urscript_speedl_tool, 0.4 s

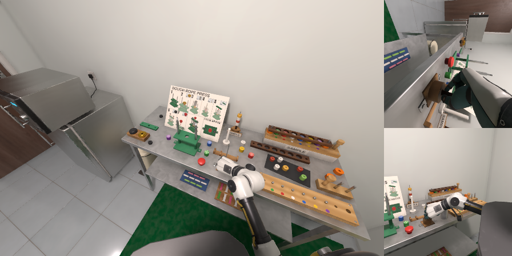R 176 641 423, 24 61 75, -95 1 30, 2, tips 16 35 125, 16 58 125, 7 45 63, -10 43 56, -22 42 51. Base. Camera 689, 0 67 74, 100 0 0

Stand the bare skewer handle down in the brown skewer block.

speedl(in_tool([0.001, 0.000, -0.002, 0.00, 0.00, 0.00]), a=5)
rq_move(235)
set_thumb([-0.004, -0.035, 0.007])
set_index([-0.005, 0.033, 0.008])
set_middle([0.000, 0.000, 0.000])
set_ring([0.000, 0.000, 0.000])
set_little([0.000, 0.000, 0.000])
set_base([0.000, 0.000, 0.000])
